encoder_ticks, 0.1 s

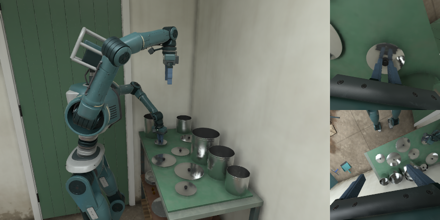R joints 154 14 -124 72 -30 102 -135, 408 -89 1385, 0 0 -100, 0 100 0, 110. L joints 86 63 -124 106 -116 57 -75, 409 358 848, 12 13 -98, -77 64 -1, 15. Torso joints 472. Base. Camera 302 -1064 1536, 9 95 -30, 100 -9 2
3798,2207,637,2871,1709,3204,512,110,3032,2767,642,3258,725,2697,1199,15,472,0,0,2048

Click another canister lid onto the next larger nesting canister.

3798,2206,637,2870,1709,3204,512,110,3098,2813,669,3297,778,2766,1139,0,472,0,0,2048
